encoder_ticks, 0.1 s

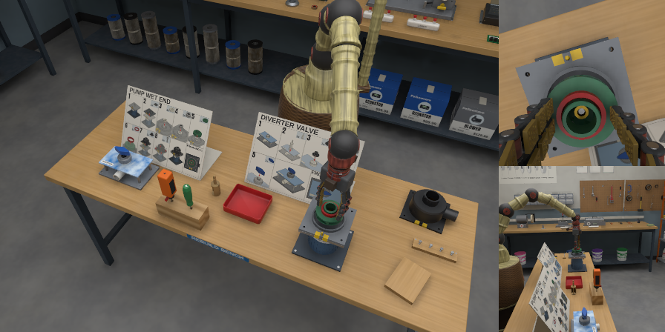R joints 2 26 24 73 0 56 35, 704 -28 217, 0 0 -100, -60 -80 0, 67. Torso joints 248. Base. Camera 1516 -243 1259, -69 -4 -72, -4 100 -2
2075,2346,2323,2875,2046,2689,2441,67,248,0,0,2048

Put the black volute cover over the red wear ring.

2075,2346,2322,2875,2046,2692,2441,67,248,0,0,2048
